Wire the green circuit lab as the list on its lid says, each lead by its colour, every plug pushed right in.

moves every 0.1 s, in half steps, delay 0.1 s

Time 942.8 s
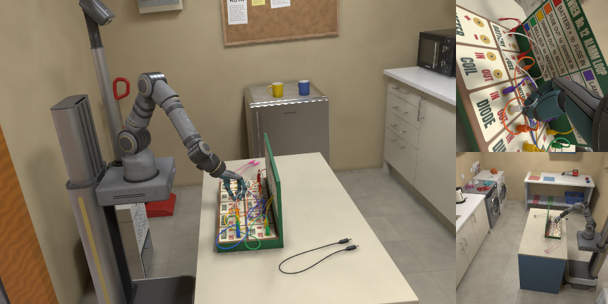C522 R495670557507598480594500535003t513532604i517546606m504550606e429571597

hold
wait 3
R500502500
R500508500
R500512500
R500514500
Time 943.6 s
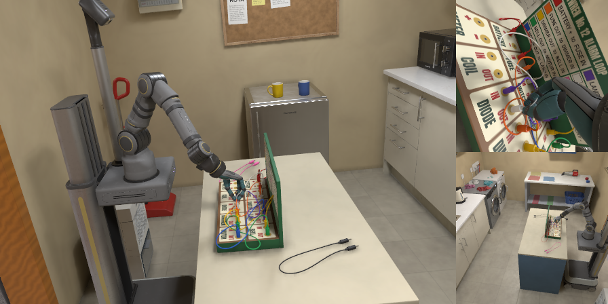C522 R495670557507598480594500535001t513533604i517546606m504547606e429571597

R500516498
R500516498t501500500
R500518498i501499499
R502518500
R500518500t500502500
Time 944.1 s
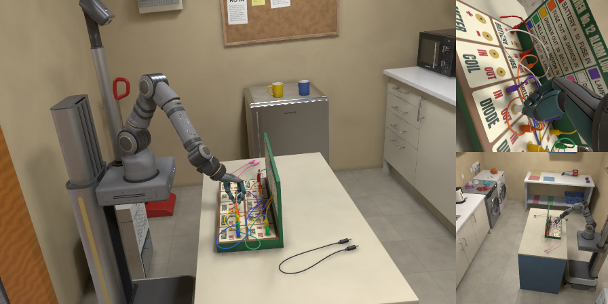C522 R495673557507598480594500535002t513532605i518546605m504546606e430572596

R500520500t500503500
R500522498t500505499i499499500
R500522500
R500526498
R502532498t500501500i500500501
